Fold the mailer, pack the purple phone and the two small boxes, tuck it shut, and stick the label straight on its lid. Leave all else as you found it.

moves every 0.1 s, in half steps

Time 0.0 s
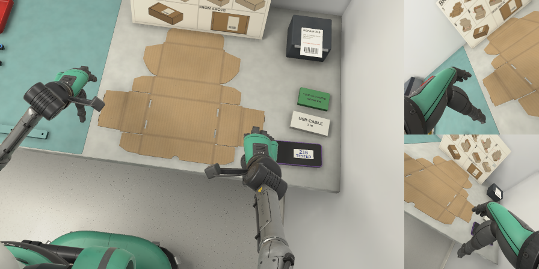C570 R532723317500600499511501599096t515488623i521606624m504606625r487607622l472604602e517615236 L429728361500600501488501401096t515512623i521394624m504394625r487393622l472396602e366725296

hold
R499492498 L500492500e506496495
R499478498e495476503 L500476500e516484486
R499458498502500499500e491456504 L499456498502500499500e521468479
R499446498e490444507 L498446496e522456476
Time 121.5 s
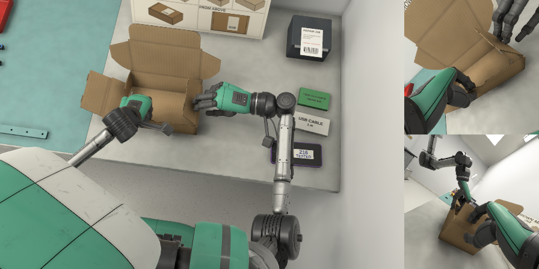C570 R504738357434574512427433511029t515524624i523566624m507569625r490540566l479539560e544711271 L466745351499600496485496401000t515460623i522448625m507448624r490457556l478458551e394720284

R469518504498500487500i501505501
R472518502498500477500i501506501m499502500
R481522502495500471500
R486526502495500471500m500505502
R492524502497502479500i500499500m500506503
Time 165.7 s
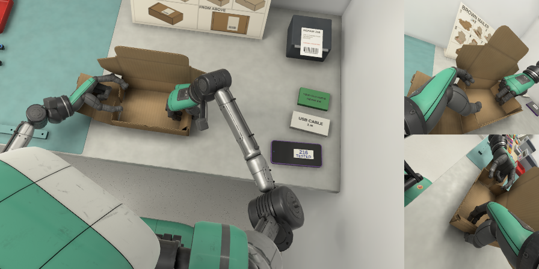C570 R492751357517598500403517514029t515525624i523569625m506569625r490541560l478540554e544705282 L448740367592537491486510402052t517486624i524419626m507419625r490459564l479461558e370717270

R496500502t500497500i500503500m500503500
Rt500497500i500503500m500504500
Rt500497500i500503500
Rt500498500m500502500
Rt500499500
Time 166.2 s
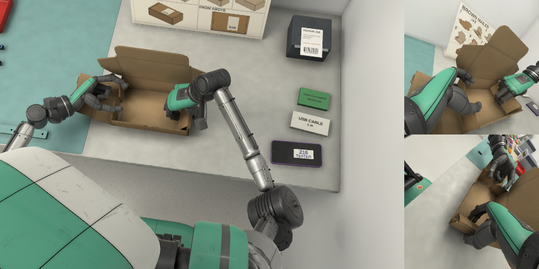C570 R492751357517598500403517514038t515521624i523574625m506573625r490541559l478540554e543705283 L448740367592537491486510402052t517486624i524419626m507419625r490459565l479461558e370717270

hold
Rm500499500 Lt499492500i500508500m499507500
L502506499t500480497i499514498m499513498r500500499l500500499
Lt501468492i499519497m499518496r500500497l501500498
Lt501470490i499516496m499517495l501499497
Ri500499499 Lt500490497i500505499m500506499r500500497
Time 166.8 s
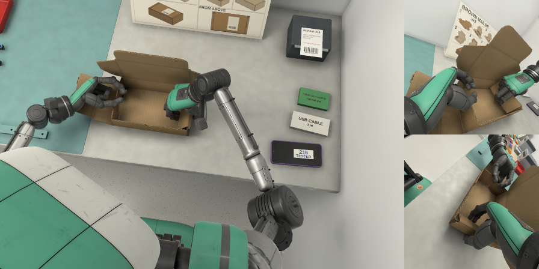C570 R492751357517598500403517514038t515520624i523574625m506573625r490541559l478540554e543705283 L448741367592537491486511402003t517456618i523438623m506436622r490459562l479460556e371717270

L500502500t498526507i501486503m500487504r500500502l500500504
Rm500499500 L499504503m500483505r500499503l500501504
Ri500499500 Lm500485503
Lt498510500m499491501r500500502
Lt497508500
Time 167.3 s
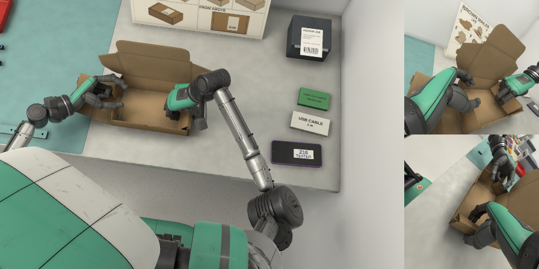C570 R492751357517598500403517514038t515520624i523573624m506573625r490541559l478540554e543705283 L448741368592537491486510402040t518477624i524425626m507420626r490459565l479461559e371717271

L500500500500500500500t496508500m499499500
Ri500499501 Lt495509500m499501500r500501501
Lm500503500
Lt495506500m500503500
Lt496503500m500504500
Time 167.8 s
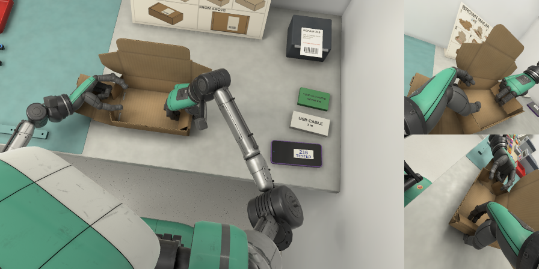C570 R492751357517598500403517514037t515520624i523573625m506573625r490541559l478540554e543705283 L448740368592537491486510402047t515485624i524425626m506420626r491460566l479461559e371717271

L501504497
L503508496t497500500m500503499
R499498498 L503510496m500503499
Ri499500499 L503510496t497499500
R500500500
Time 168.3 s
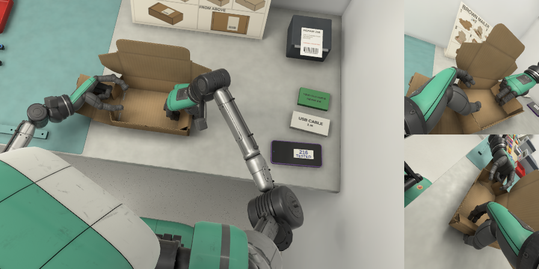C570 R492751357517598500403517514037t515520624i523573625m506573625r490541559l478540554e544705283 L448741368592537491486510402045t516484624i524425626m507424625r491460566l479461559e371717271

Lt496499500
Lm499502500
Ri501500500 Lt496499500
hold
hold
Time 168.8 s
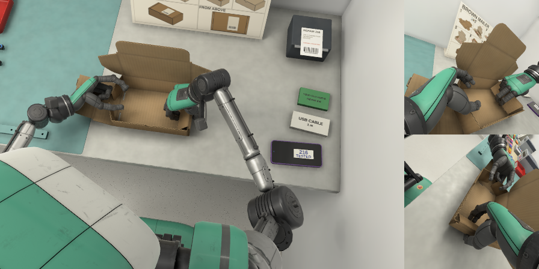C570 R492751357517598500403517514038t515520624i523573624m506573625r490541559l478540554e543705283 L449741368592538491486511402042t515482625i524425626m507425625r491460566l479461559e371717271

hold
R502502499t500504501i500498501m500501501r500499507l501499506 L502506499497500499500m499500500
R504502498500498500500 Lt496500499
Rt500504500i500502500 Lt496500499
R506500499t500506500i500502500l500500501
